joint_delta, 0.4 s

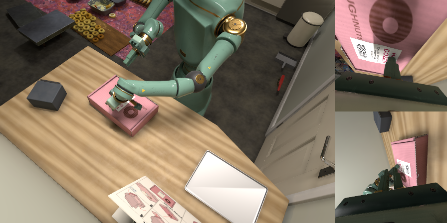R joints 56 1 -55 115 28 -107 -13, 555 59 172, 87 28 -41, -39 -13 -91, 12. L joints 87 24 -60 53 114 -99 -18, 686 175 76, 13 -41 -90, 95 31 0, 0. Torso joints 239. Base. Camera 829 704 873, -35 -39 -85, -83 55 8

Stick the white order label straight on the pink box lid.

R504521528519528494484500 L497528495574512489553500 B500500500
